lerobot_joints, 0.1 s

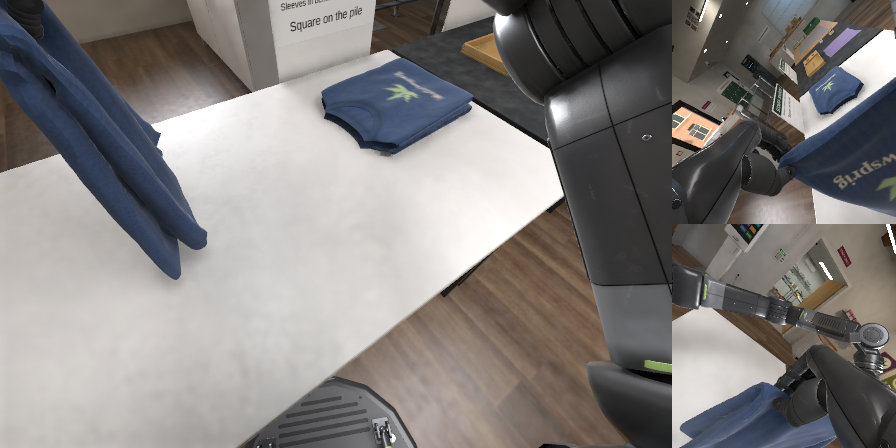R joints 121 4 -66 74 124 -66 -31, 404 183 371, 7 34 -94, -30 90 30, 4, tips 13 31 124, 22 49 125, 2 50 127, -12 49 122, -28 49 109. L joints 130 51 -83 68 114 -76 -29, 596 297 372, 28 -7 -96, -62 75 -23, 2, tips 18 -39 124, 27 -57 125, 8 -56 127, -13 -50 121, -28 -52 109. Torso joints 179. Base. Head -9 46. Camera 155 -9 449, 56 -11 -82, -15 -99 3
{"right_j1.pos": 120.7, "right_j2.pos": 4.4, "right_j3.pos": -66.3, "right_j4.pos": 74.1, "right_j5.pos": 123.9, "right_j6.pos": -66.0, "right_j7.pos": -31.1, "right_grip.pos": 4, "right_thumb_x.pos": 12.6, "right_thumb_y.pos": 31.0, "right_thumb_z.pos": 124.2, "right_index_x.pos": 21.6, "right_index_y.pos": 48.8, "right_index_z.pos": 125.2, "right_middle_x.pos": 2.5, "right_middle_y.pos": 50.4, "right_middle_z.pos": 127.3, "right_ring_x.pos": -12.5, "right_ring_y.pos": 49.1, "right_ring_z.pos": 122.1, "right_little_x.pos": -27.5, "right_little_y.pos": 49.3, "right_little_z.pos": 109.3, "left_j1.pos": 129.8, "left_j2.pos": 50.8, "left_j3.pos": -83.2, "left_j4.pos": 67.8, "left_j5.pos": 113.6, "left_j6.pos": -75.9, "left_j7.pos": -29.0, "left_grip.pos": 2, "left_thumb_x.pos": 17.8, "left_thumb_y.pos": -39.3, "left_thumb_z.pos": 123.9, "left_index_x.pos": 26.5, "left_index_y.pos": -57.0, "left_index_z.pos": 124.6, "left_middle_x.pos": 8.1, "left_middle_y.pos": -56.0, "left_middle_z.pos": 126.6, "left_ring_x.pos": -12.6, "left_ring_y.pos": -49.9, "left_ring_z.pos": 121.2, "left_little_x.pos": -27.8, "left_little_y.pos": -52.3, "left_little_z.pos": 109.3, "t1.pos": 179.2, "forward.pos": 0.0, "left.pos": 0.0, "turn_left.pos": 0.0, "pan.pos": -8.7, "tilt.pos": 45.7}

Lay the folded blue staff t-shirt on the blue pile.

{"right_j1.pos": 118.3, "right_j2.pos": 6.9, "right_j3.pos": -66.6, "right_j4.pos": 76.4, "right_j5.pos": 123.3, "right_j6.pos": -66.4, "right_j7.pos": -32.3, "right_grip.pos": 0, "right_thumb_x.pos": 20.1, "right_thumb_y.pos": 74.2, "right_thumb_z.pos": 102.4, "right_index_x.pos": 17.7, "right_index_y.pos": 25.5, "right_index_z.pos": 112.6, "right_middle_x.pos": 5.0, "right_middle_y.pos": 35.7, "right_middle_z.pos": 118.5, "right_ring_x.pos": -12.1, "right_ring_y.pos": 47.0, "right_ring_z.pos": 121.2, "right_little_x.pos": -28.0, "right_little_y.pos": 49.8, "right_little_z.pos": 109.2, "left_j1.pos": 127.8, "left_j2.pos": 50.0, "left_j3.pos": -83.6, "left_j4.pos": 69.4, "left_j5.pos": 112.4, "left_j6.pos": -73.4, "left_j7.pos": -27.8, "left_grip.pos": 0, "left_thumb_x.pos": 21.1, "left_thumb_y.pos": -77.7, "left_thumb_z.pos": 101.8, "left_index_x.pos": 20.1, "left_index_y.pos": -38.4, "left_index_z.pos": 115.9, "left_middle_x.pos": 5.1, "left_middle_y.pos": -41.0, "left_middle_z.pos": 118.7, "left_ring_x.pos": -12.6, "left_ring_y.pos": -49.8, "left_ring_z.pos": 121.2, "left_little_x.pos": -28.0, "left_little_y.pos": -53.2, "left_little_z.pos": 109.6, "t1.pos": 179.1, "forward.pos": 0.2, "left.pos": -0.1, "turn_left.pos": 0.0, "pan.pos": -8.8, "tilt.pos": 45.7}
